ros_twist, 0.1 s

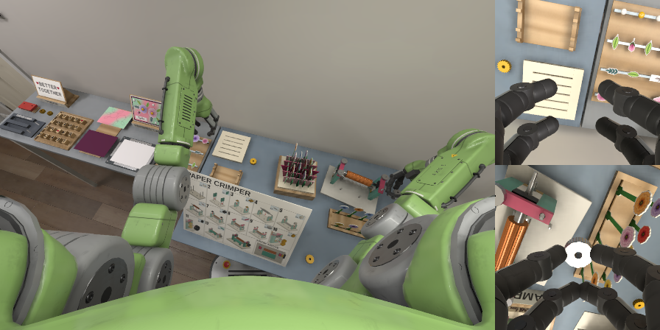R 344 -503 195, -7 15 -99, -100 -6 6, 18, tips 18 -16 147, 18 18 146, -18 7 146, -18 -4 146. L 559 157 265, 0 0 -100, 15 99 0, 34, tips 19 25 147, 18 -25 147, -18 -24 146, -18 25 147. Base. Head 0 62. Camera 98 -2 852, 47 0 -88, 0 -100 0

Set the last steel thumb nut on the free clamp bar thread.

right_twist: {linear: {x: 0.093, y: -0.021, z: -0.097}, angular: {x: -0.12, y: -0.18, z: 0.82}}
right_gripper: {position: 0.003}
right_thumb: {thumb_x: 0.000, thumb_y: 0.000, thumb_z: 0.000}
right_index: {index_x: 0.000, index_y: 0.000, index_z: 0.000}
right_middle: {middle_x: 0.000, middle_y: 0.000, middle_z: 0.000}
right_ring: {ring_x: 0.000, ring_y: 0.000, ring_z: 0.000}
left_twist: {linear: {x: 0.000, y: 0.000, z: 0.000}, angular: {x: 0.00, y: 0.00, z: 0.00}}
left_gripper: {position: 0.033}
left_thumb: {thumb_x: 0.000, thumb_y: 0.000, thumb_z: 0.000}
left_index: {index_x: 0.000, index_y: 0.000, index_z: 0.000}
left_middle: {middle_x: 0.000, middle_y: 0.000, middle_z: 0.000}
left_ring: {ring_x: 0.000, ring_y: 0.000, ring_z: 0.000}
cmd_vel: {linear: {x: 0.000, y: 0.000}, angular: {z: 0.00}}
head: {pan: 0.00, tilt: 0.00}
